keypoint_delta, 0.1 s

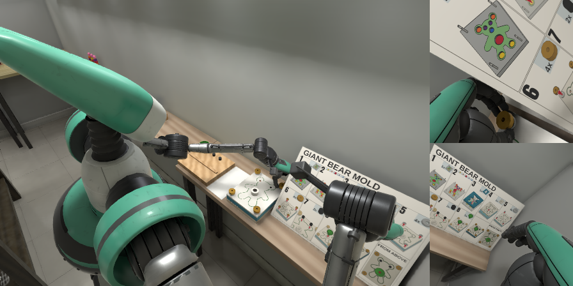R 248 440 259, 0 100 0, 83 0 55, 96, tips 15 -12 123, 21 106 124, 4 106 125, -13 107 122, -28 104 102. L 254 742 687, -1 100 0, -99 -1 -14, 26, tips 16 -28 124, 24 -69 125, 6 -68 125, -10 -40 62, -21 -39 56. Base. Camera 810, -2 60 80, 100 3 0

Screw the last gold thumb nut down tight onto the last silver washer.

R501500500 L500500498512501484489500518t499500500i500504500m500504501r499500504l500501504
